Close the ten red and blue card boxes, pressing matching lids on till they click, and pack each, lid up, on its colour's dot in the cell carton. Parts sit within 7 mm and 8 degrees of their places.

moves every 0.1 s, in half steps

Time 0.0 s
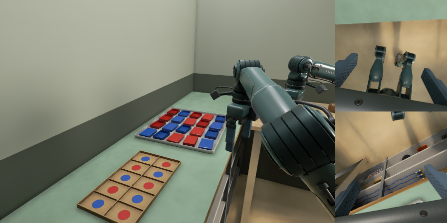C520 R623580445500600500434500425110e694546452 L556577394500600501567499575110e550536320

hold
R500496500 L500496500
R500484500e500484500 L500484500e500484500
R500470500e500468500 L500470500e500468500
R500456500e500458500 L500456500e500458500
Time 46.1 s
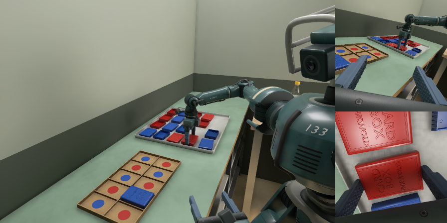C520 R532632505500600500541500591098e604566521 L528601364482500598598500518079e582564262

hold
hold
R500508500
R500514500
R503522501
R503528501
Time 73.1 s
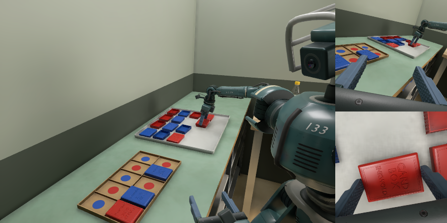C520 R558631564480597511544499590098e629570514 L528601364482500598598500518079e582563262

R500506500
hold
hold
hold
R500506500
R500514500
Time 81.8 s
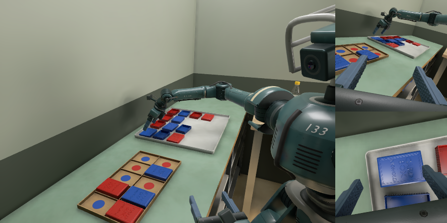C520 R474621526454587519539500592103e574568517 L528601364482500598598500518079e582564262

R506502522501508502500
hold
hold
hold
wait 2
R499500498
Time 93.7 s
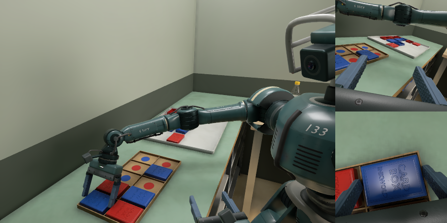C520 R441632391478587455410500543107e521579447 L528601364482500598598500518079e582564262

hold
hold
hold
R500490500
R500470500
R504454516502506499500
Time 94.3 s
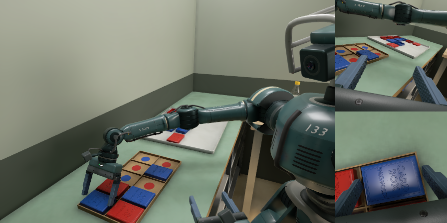C520 R441630392478587455410500543103e521577448 L528601364482500598598500518079e582564262

R516450544505516497500
R526454575506526494500
R537466598506530494500
R544478613508532493500
R546486621509534492500
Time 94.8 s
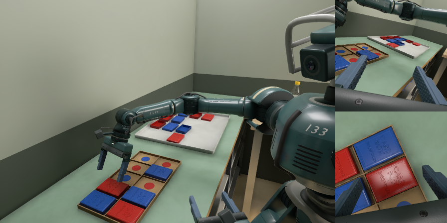C520 R448619410473590465420500561103e527570473 L528601364482500598598500518079e582564262

R546490621508534491500
R548494620506534490500e550482584
R548496622506534490500e555482577
R548498622507534489500
R548500622507534489500
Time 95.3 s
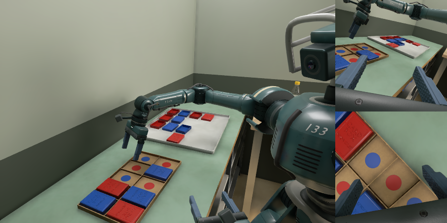C520 R463617446471594482447500585103e541566496 L528601364482500598598500518079e582564262

R548502620506534490500
R549504619505534488500
R549504619505534488500
R548504622503534489500
R550504621503534489500
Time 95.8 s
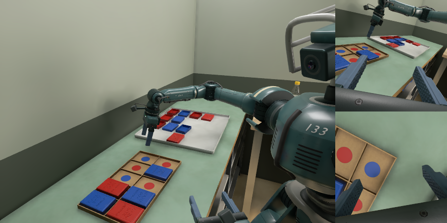C520 R476617479477597494477500597103e558566510 L528601364482500598598500518079e582564262

R551506618502534487500
R552506620502536487500
R550508616500534488500
R550508616500534488500
R550508616500534488500
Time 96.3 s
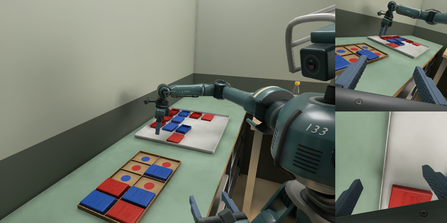C520 R489619508486599500506501600103e571567516 L528601364482500598598500518079e582564262

R550508616499534489500
R549508610499532489500
R547508607499532489500
R541508592498528492500
R534506575499522494500
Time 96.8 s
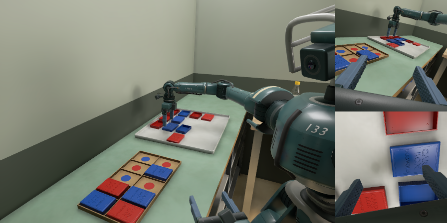C520 R503621541497600500539501592103e576567518 L528601364482500598598500518079e582564262

R524504555500516496500
R516504537500510496500
R509502520501506497500
R502500508
hold
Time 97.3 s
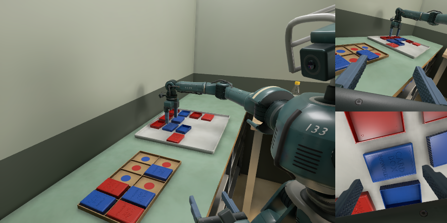C520 R507622550500600500547500588103e574567517 L528601364482500598598500518079e582564262

hold
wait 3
R498500501
hold
hold
hold
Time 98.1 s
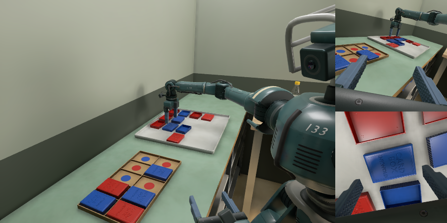C520 R507622550500600500547500588103e574567517 L528601364482500598598500518079e582564262

R495518503500500500507
R491538505
R491548505
R498544504
R501534502
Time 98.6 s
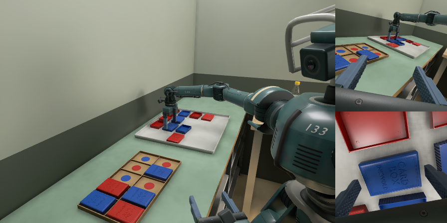C520 R505632551500600500547500588110e571569516 L528601364482500598598500518079e582564262

R500522500
R500510500
R500504500
hold
hold
R500500500500500500477
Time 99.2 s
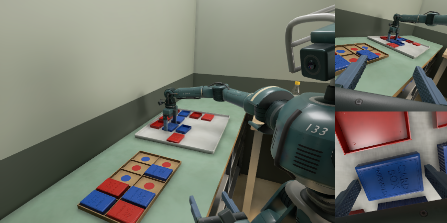C520 R505634551500600500547500588110e571569516 L528601364482500598598500518079e582564262

hold
hold
hold
R500496500
R500482500
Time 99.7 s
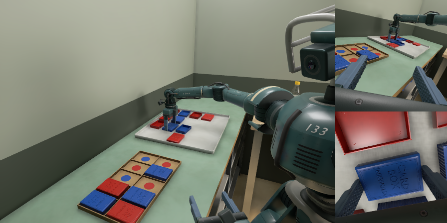C520 R505634551500600500547500588098e571569516 L528601364482500598598500518079e582564262

R500464500
R503444498504500502500
R509428495507502505500
R532426484512502505500
R555434471515502506500
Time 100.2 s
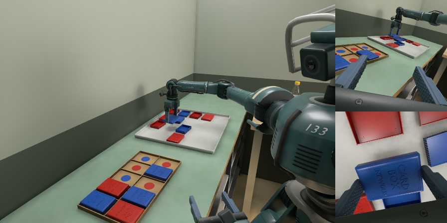C520 R508619549497600506548496588098e580566519 L527601364482500598598500518079e582564262

R569456463513502506500
R572482461510502506500
R564498466509502504500
R552504470506502503500e566504499
R538506478504502502500
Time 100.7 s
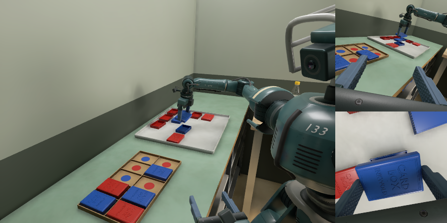C520 R526613540492598518550489586098e604565521 L528601364482500598598500518079e582564262

R523506487503502501500
R510504494
hold
hold
R500500500
hold
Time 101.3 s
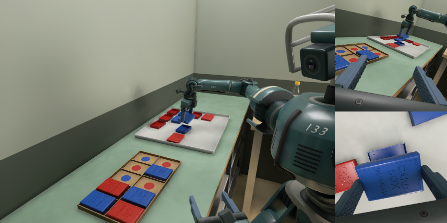C520 R529613538492598519551488585098e607565520 L528601364482500598598500518079e582564262

R493516504
R484544512501498502500
R482562513
R490560506
R498544501
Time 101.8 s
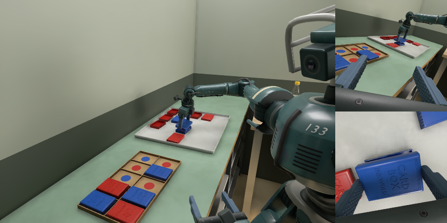C520 R526626540491598519550488586098e605565521 L528601364482500598598500518079e582564262

R500528500
R499514503
R499506507
R497502511
R496500514499500498500
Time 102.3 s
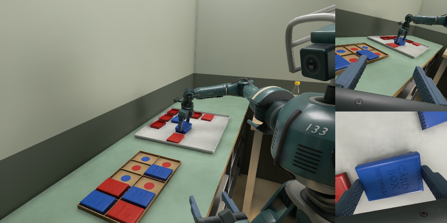C520 R525629542491598519550488586098e604565521 L528601364482500598598500518079e582564262

R495502512494500497500
R498508508484500493500
R499512503478500490500
R498514501477500488500
R500512500482500492500
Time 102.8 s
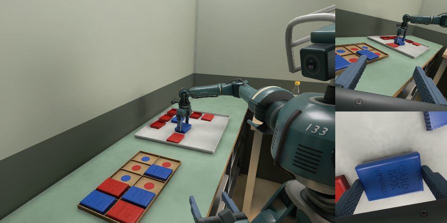C520 R525632543499600502550498587098e597566521 L528601364482500598598500518079e582564262

R500508500491500496500
R500504500
hold
hold
hold
R502508499
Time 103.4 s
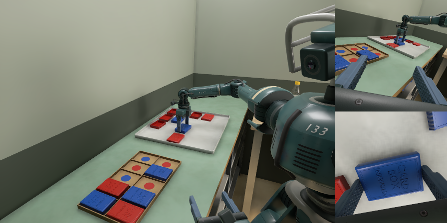C520 R525633543500600500550500587098e595566521 L528601364482500598598500518079e582564262

R502514499
R501520502
R501526502
R501526502
hold
hold
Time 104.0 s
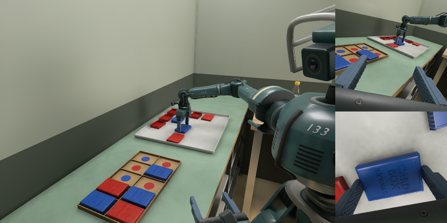C520 R525633543499600501550500587098e595566521 L528601363482500598598500518079e582564262

R502492499
R499460498499498498500
R487432482500486500500e502504503
R478426457500472500500e493506499
R460438429500462500500
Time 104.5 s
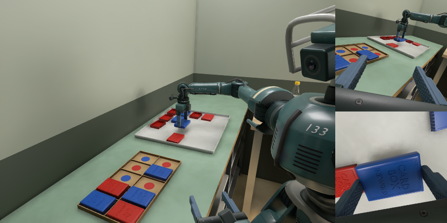C520 R522622539500600500540500592098e595566521 L528601364482500598598500518079e582564262

R445456407499456498500
R438472395499454498500
R436480391500454500500
R435488390498454501500
R437494389498454501500
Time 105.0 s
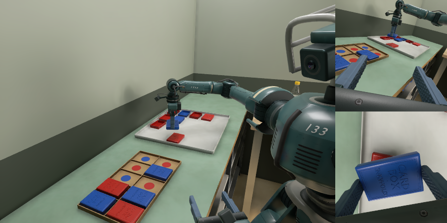C520 R508614514500600501503499600098e580566519 L528601364482500598598500518079e582564262

R436498387500454500500
R436500387500454500500
R435502390498454501500e416496461 Le501500502
R434504388498454501500
R435504390500454500500
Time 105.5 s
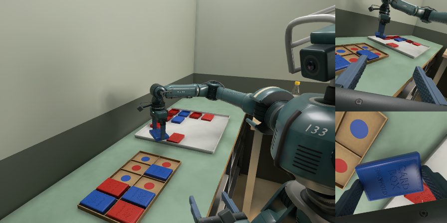C520 R488614481500600500456500590098e557566509 L528601364482500598598500518079e582564262

R437508389500454500500
R438508390499454503500
R438510390499454503500
R441510396500458500500
R445510403500460500500
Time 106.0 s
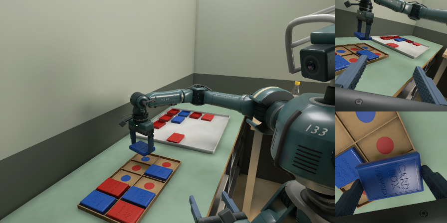C520 R473616454500600500425500566098e535567489 L528601364482500598598500518079e582564262

R452508419501466502500
R462508437499474503500
R475504457498482501500
R484502472500488500500
R492500486501494502500
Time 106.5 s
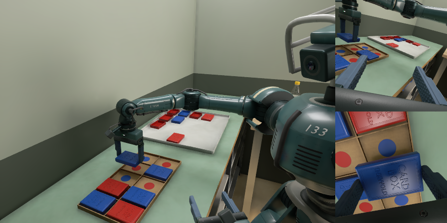C520 R462618435500600500410500543098e526567473 L528601364482500598598500518079e582564262

hold
hold
hold
hold
R490510483
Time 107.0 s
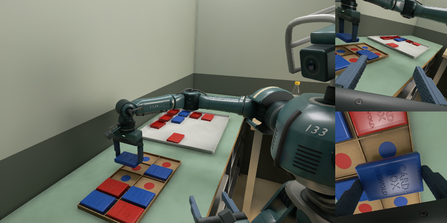C520 R462618434499600500410499543098e526567473 L528601364482500598598500518079e582564262

R484522468
R485538465500498500500
R489548472
R494550485
R498542497500500500500
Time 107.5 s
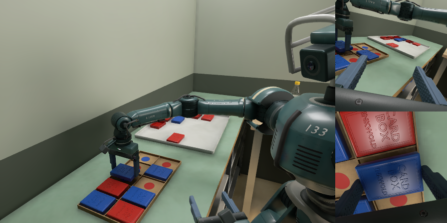C520 R459629427500600500409500542098e524572465 L528601364482500598598500518079e582564262

R498530501
R497518502
R498510501
hold
hold
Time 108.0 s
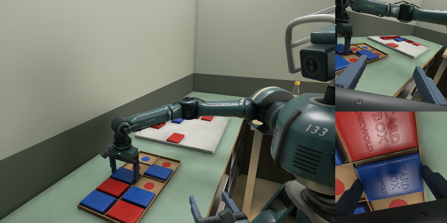C520 R458633427499600500409499542098e524574464 L528601364482500598598500518079e582564262

R500500500499500498510
R500500500499500498505
R500500500500500500500
hold
R500490500
